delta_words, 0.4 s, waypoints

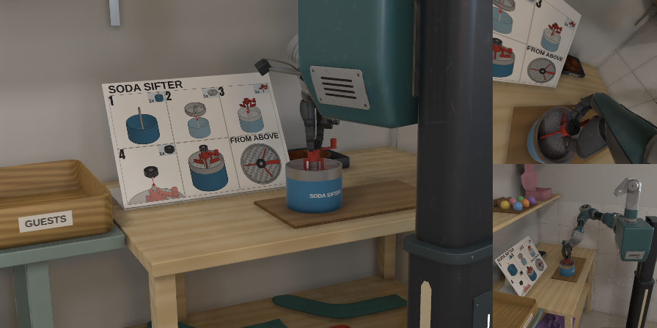R 133 317 1518, 0 100 -1, 25 1 97, 37, tips 16 20 125, 23 72 126, 7 71 125, -10 42 59, -22 41 54. Base. Camera 466, -1 23 97, 100 3 0

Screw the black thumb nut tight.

R right 1 up 1 near 1 ccw 53 close 1t499501500i501499500m500501500r500499505l500500504 B500500500
